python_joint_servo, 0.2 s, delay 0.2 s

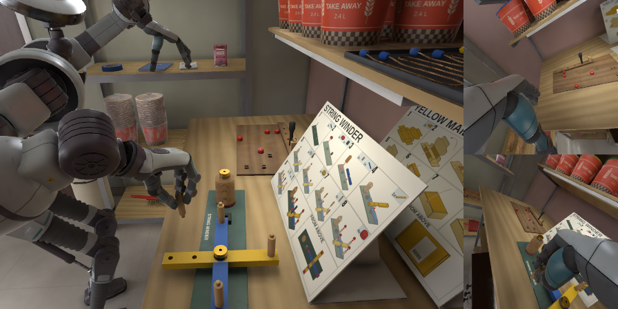R joints -37 49 86 123 108 -68 -31, 357 -619 1029, 17 7 -98, 91 36 18, 5, tips 22 44 152, 34 68 154, 9 70 154. L joints 147 38 -82 135 86 -97 96, 508 15 1203, 0 0 -100, -100 0 0, 119, tips 21 14 152, 30 -130 154, 6 -130 154. Torso joints 401. Camera 270 -1134 1406, 35 81 -47, 91 -41 -2
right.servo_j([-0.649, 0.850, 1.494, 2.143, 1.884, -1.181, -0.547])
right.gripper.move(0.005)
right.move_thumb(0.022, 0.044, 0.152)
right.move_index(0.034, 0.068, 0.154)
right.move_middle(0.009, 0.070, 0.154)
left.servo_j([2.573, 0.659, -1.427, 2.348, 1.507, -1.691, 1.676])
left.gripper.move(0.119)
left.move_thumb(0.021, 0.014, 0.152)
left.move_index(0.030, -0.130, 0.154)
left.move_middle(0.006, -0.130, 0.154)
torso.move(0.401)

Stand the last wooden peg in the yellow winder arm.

right.servo_j([-0.644, 0.800, 1.511, 2.002, 1.931, -1.260, -0.695])
right.gripper.move(0.000)
right.move_thumb(0.023, 0.053, 0.150)
right.move_index(0.033, 0.063, 0.153)
right.move_middle(0.009, 0.065, 0.152)
left.servo_j([2.572, 0.660, -1.429, 2.348, 1.505, -1.691, 1.676])
